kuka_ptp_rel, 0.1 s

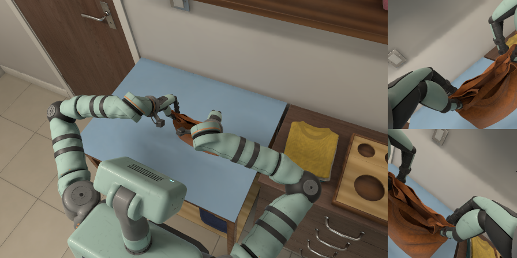R joints 103 43 -50 116 102 -122 131, 501 5 272, 14 22 -97, 99 3 15, 2, tips 15 26 105, 19 40 105, 4 41 105. L joints 94 74 -44 127 104 -101 108, 501 136 272, 14 -21 -97, -99 4 -15, 3, tips 9 -26 105, 18 -40 105, 5 -43 107. Torso joints 160. Base. Camera 12 -281 1125, 45 33 -83, 46 -88 -10

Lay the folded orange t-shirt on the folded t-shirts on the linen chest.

R: PTP_REL {A1 -0.34, A2 0.31, A3 0.26, A4 0.18, A5 -0.10, A6 0.17, A7 -0.28}
R: GRIP(0.0)
L: PTP_REL {A1 0.35, A2 -0.48, A3 -0.32, A4 -0.21, A5 -0.02, A6 -0.36, A7 0.30}
L: GRIP(0.0)
SET_base({forward 0.0, left -7.2, turn_left 0.13})
